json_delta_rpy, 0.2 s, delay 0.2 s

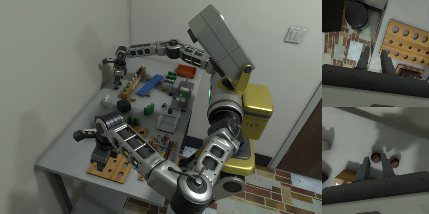R 643 -285 38, 18 9 -98, 44 -90 0, 27. L 436 361 170, 21 -1 -98, 0 -100 1, 27. Base. Camera 179 792 833, 13 -76 -64, -97 -22 6

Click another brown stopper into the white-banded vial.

{"right": {"position": {"x": -0.2, "y": -0.3, "z": -1.3}}}
